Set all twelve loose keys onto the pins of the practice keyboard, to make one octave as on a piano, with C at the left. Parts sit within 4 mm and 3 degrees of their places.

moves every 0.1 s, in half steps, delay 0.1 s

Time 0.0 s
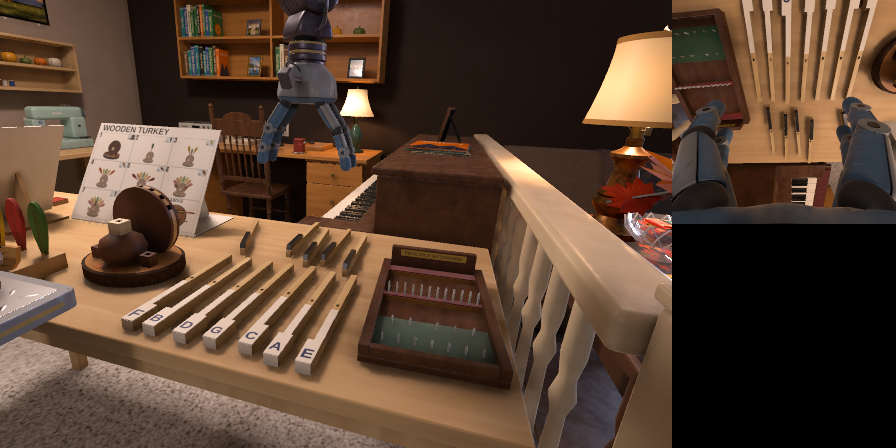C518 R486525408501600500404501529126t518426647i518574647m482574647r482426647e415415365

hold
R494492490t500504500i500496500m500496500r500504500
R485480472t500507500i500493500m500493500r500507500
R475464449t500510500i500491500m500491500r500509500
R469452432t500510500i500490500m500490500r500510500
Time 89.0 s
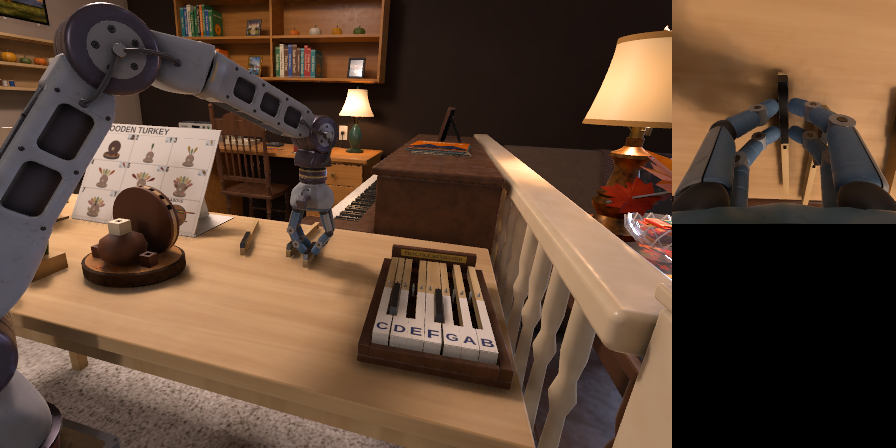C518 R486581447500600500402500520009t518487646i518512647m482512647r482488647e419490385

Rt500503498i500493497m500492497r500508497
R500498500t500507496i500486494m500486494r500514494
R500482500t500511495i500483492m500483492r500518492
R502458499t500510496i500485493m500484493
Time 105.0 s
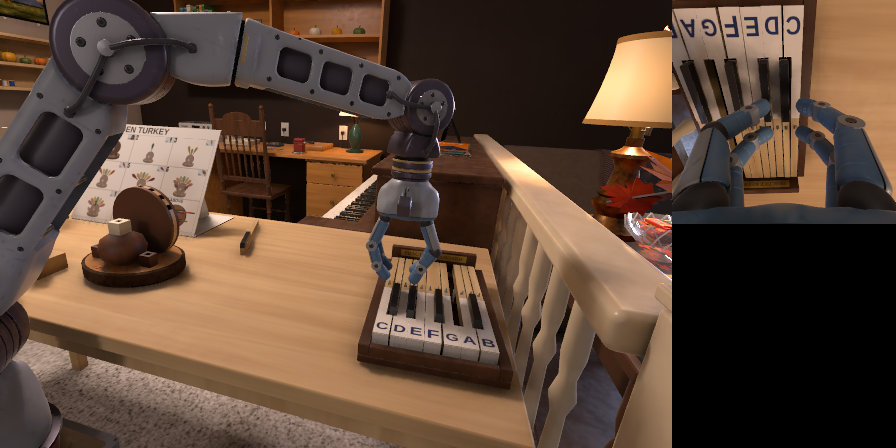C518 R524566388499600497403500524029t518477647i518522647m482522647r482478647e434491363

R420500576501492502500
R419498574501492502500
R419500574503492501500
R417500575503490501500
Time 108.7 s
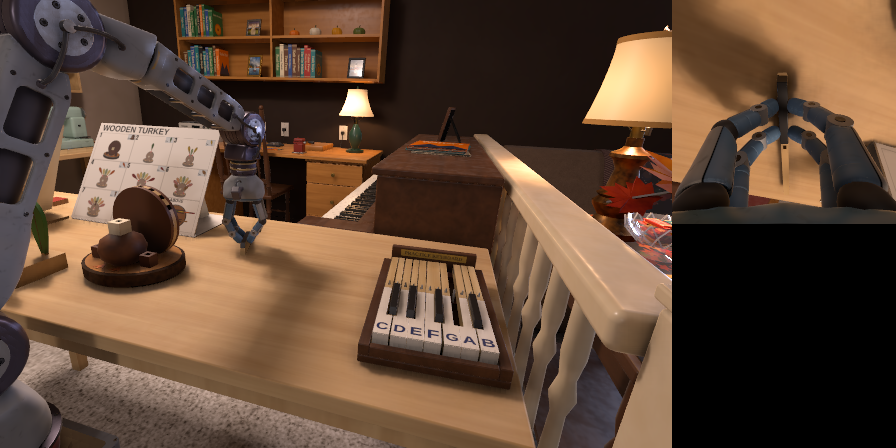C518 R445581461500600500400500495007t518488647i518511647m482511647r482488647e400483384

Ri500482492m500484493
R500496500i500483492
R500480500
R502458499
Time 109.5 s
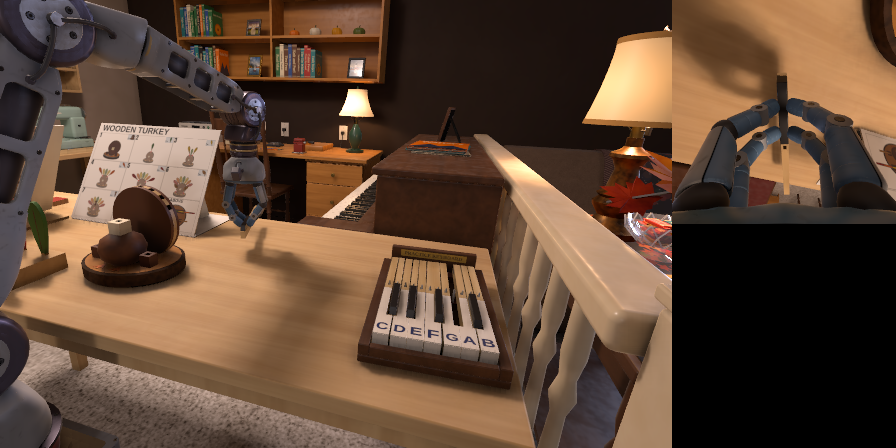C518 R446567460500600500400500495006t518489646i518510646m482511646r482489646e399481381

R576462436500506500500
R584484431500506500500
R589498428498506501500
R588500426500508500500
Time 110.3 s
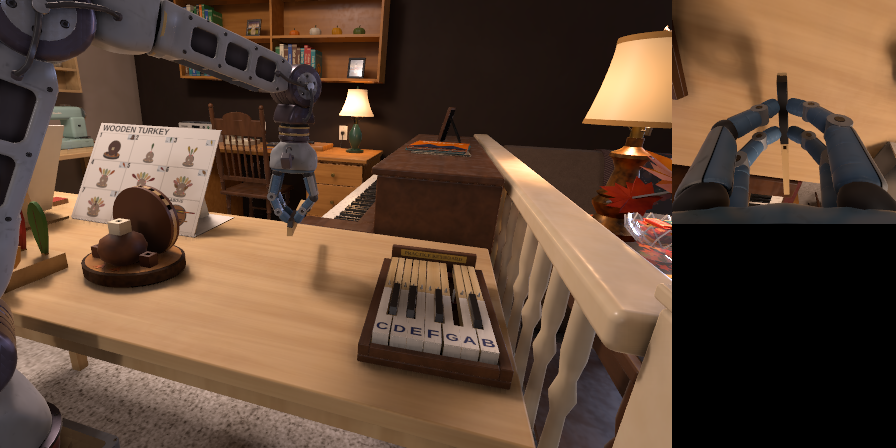C518 R479558433499600500400499505006t518489646i518510646m482511646r482489646e408481372

R589500428500508500500
R589500428500510500500
R588500426499510498500
R587500427499508498500
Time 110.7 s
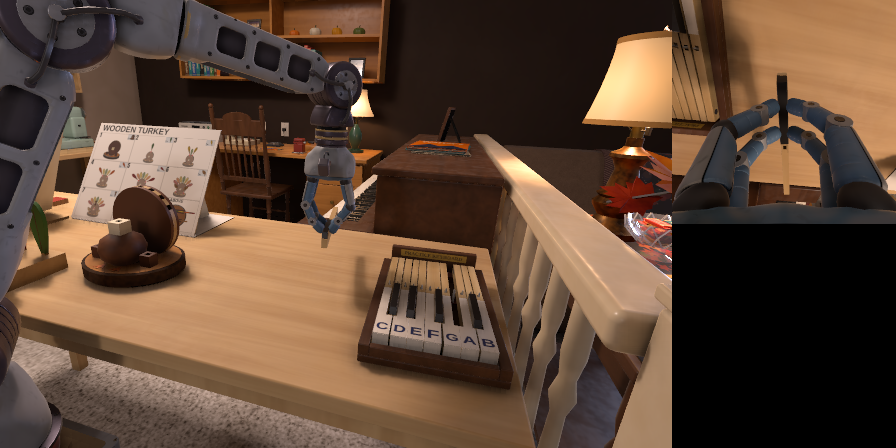C518 R497558418499600501401499512006t518489646i518510646m482511646r482489646e417484369

R588500429499508498500
R589500428500508500500
R589500428500508500500
R588500426500508500500
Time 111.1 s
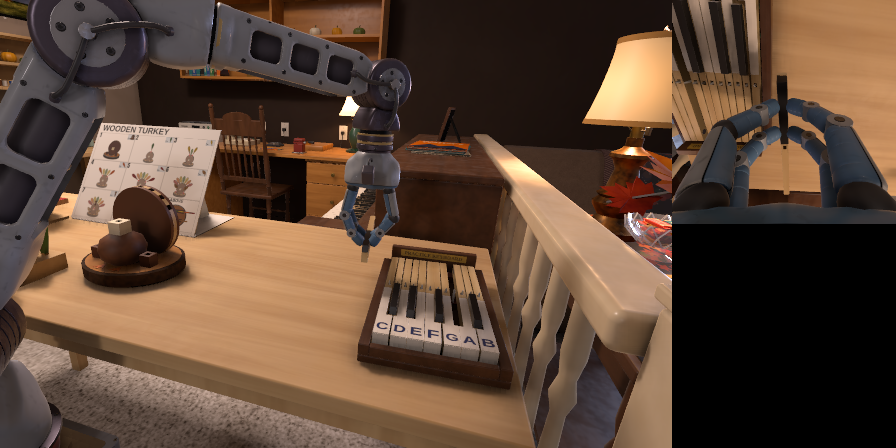C518 R516558403499600500402499517006t518489646i518510646m482511646r482489646e428489367

R588502429499506498500
R587502427499506498500
R586506430501506497500
R580512436
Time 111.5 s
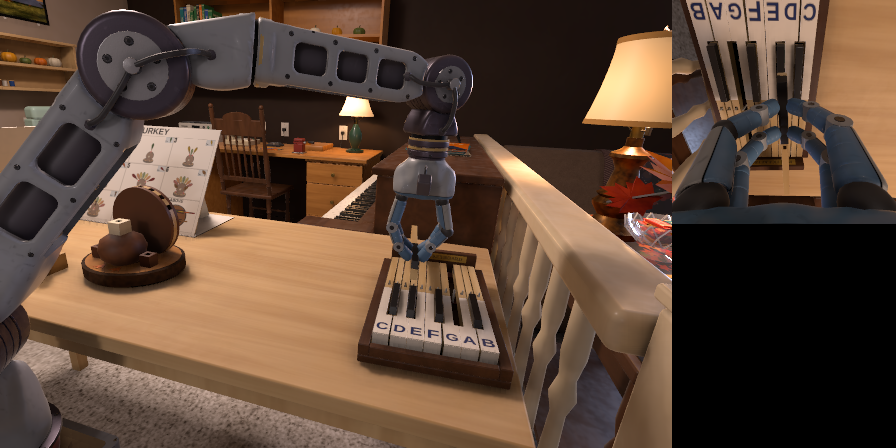C518 R534558388499600500403499522006t518489646i518510646m482511646r482489646e443497363

R559522451500502500500
R536528471500502500500
R516520488
R505508497
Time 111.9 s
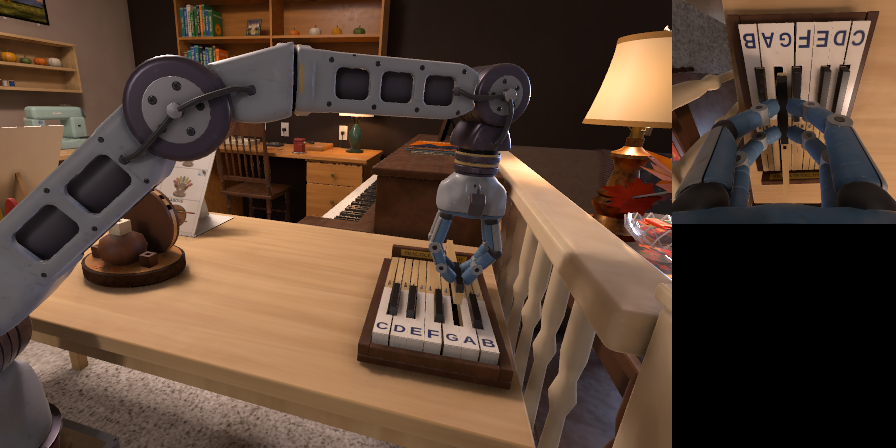C518 R547562377499600500403499525006t518489646i518510646m482511646r482489646e454507360

hold
hold
R498510501
R498522501502502499500
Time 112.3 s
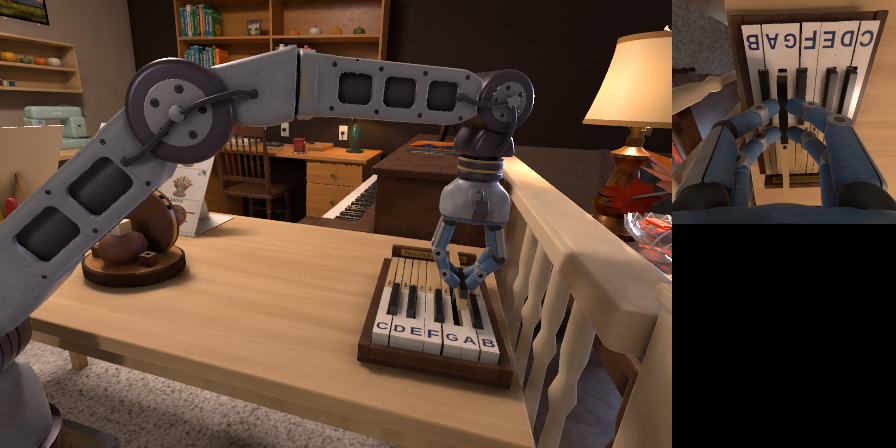C518 R547564377500600500403500525006t518489646i518510646m482511646r482489646e454507360

R499524503
R498520501
R500516500
R500514500498500501500
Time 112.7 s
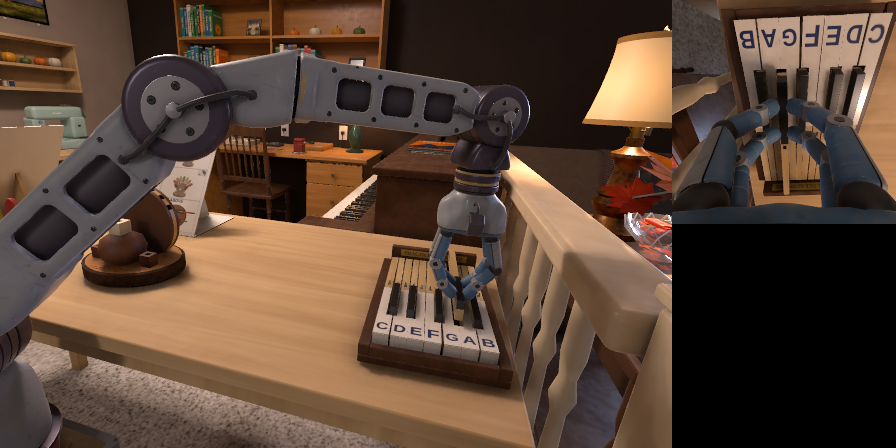C518 R547568377500600501403500526006t518489646i518510646m482511646r482489646e453506360

R501514502496500500500
R500514504494500501500
R501512502494500501500
R501510502
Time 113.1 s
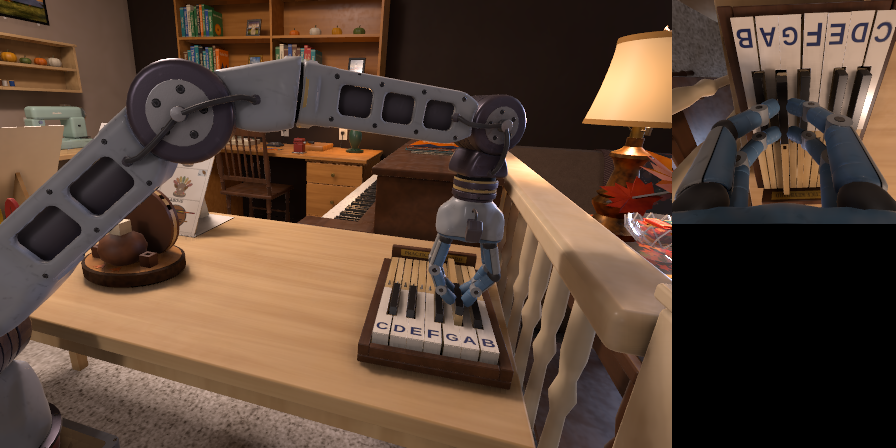C518 R547571377499600498403500526006t518489646i518510646m482511646r482489646e454507361

R500504500498500501500
R500502500
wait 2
Rt500508497i500487495m500488495r500513495
Rt500503499i500496498m500496498r500504498
R500502500t500499500i500501500m500501500r500499500
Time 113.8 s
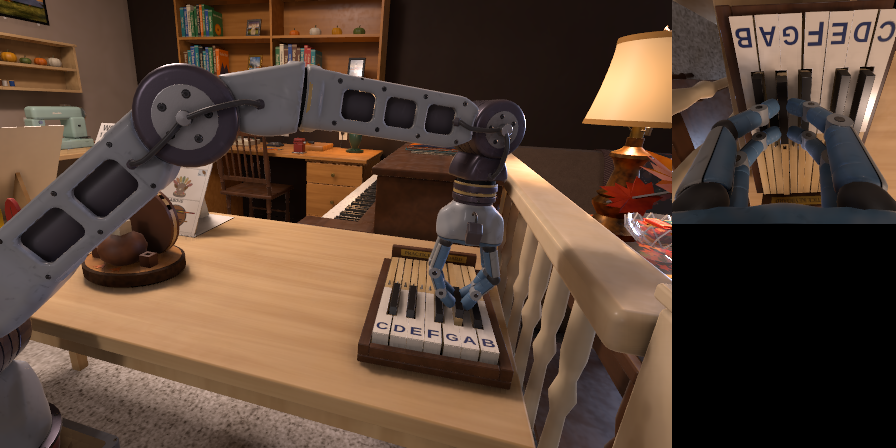C518 R547572377499600496403500526006t518488646i518510647m482511646r482489646e455508361

hold
Rt500499500
Ri500501500m500501500r500499500
Rt500498500i500502500m500502500r500498500
Rt500498499
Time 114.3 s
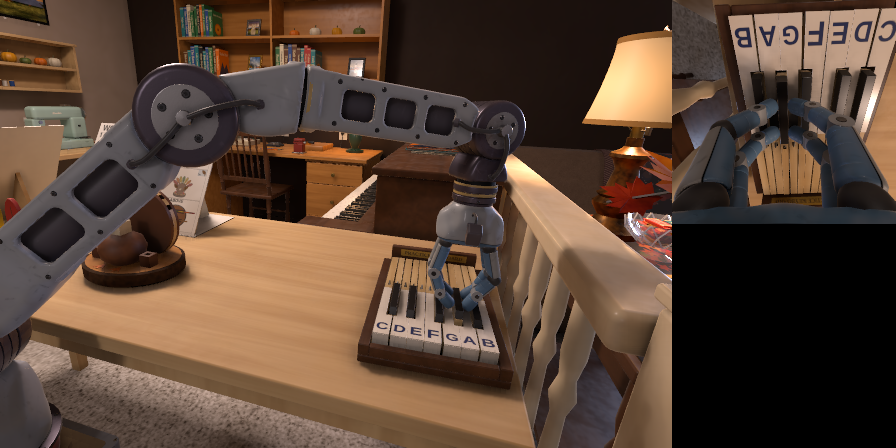C518 R547572377499600496403500526010t518486647i518512647m482513647r482487647e455508361

Rt500499500i500502500m500502500
Ri500502500r500499500
hold
hold
R500478500t500497500i500503500m500503500r500497500
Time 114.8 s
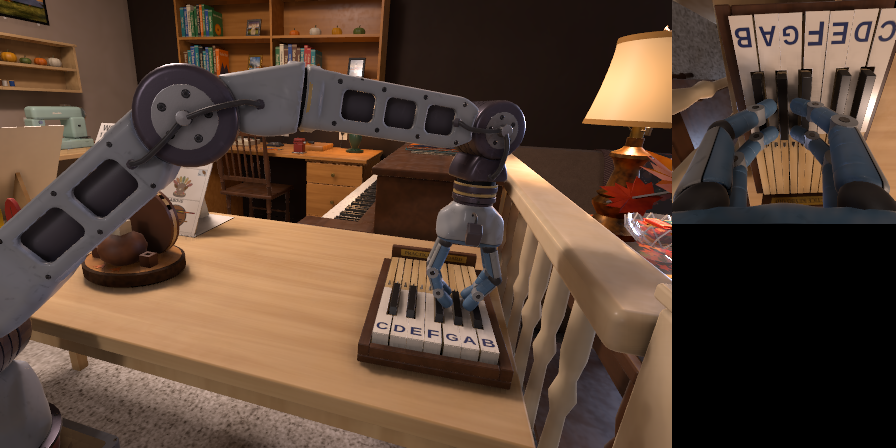C518 R547572377499600497403500526014t518485646i518515647m482515647r482485647e455508361

R500454500t500493500i500507500m500507500r500493500
R500428500t500490500i500510500m500510500r500490500
R500414500t500489500i500511500m500511500r500489500
R500406500t500489500i500511500m500512500r500488500
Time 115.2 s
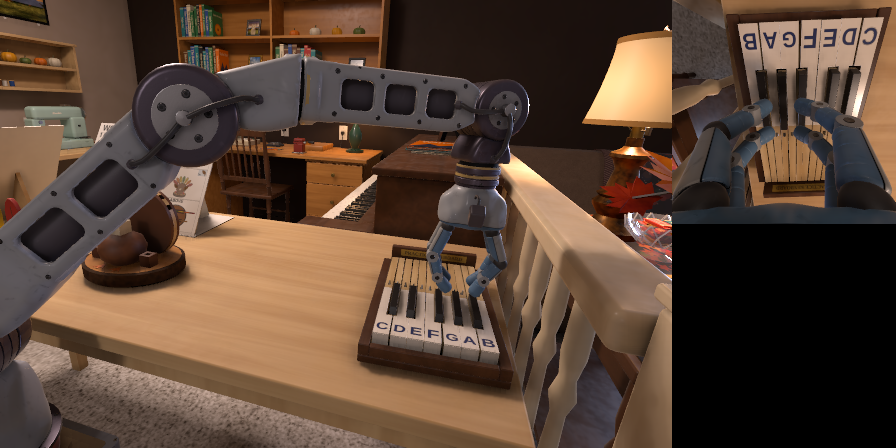C518 R547564377499600497403500526027t518478647i518521647m482521647r482479647e455508361

R500410500i500508500
R500426500
R500448500
R500474500
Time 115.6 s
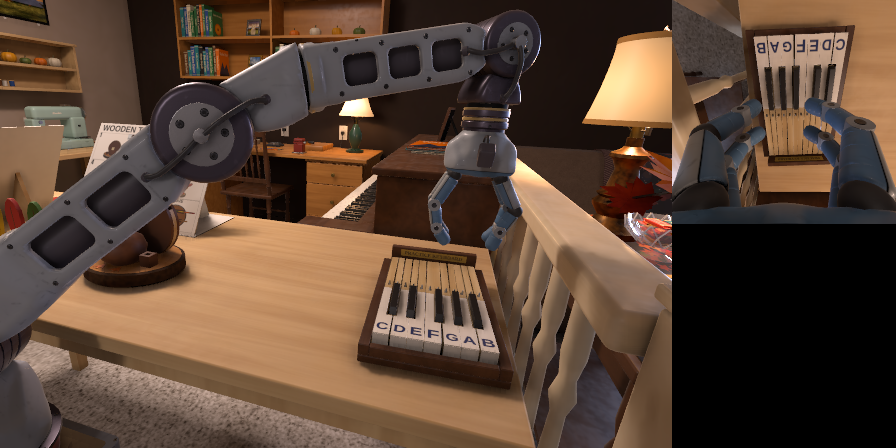C518 R547546377499600497403500526048t518468647i518532647m482532647r482468647e459513362

hold
R500500500
hold
hold
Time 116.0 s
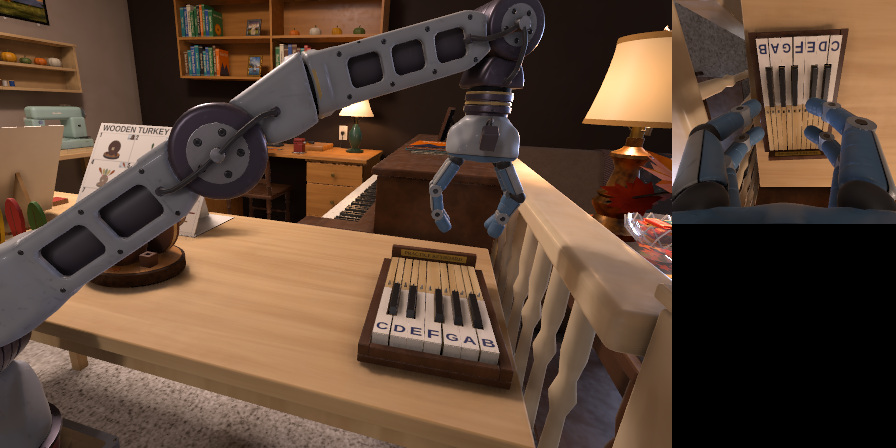C518 R547542377499600497403500526049t518467647i518532647m482533647r482467647e462517363

hold
hold
hold
hold
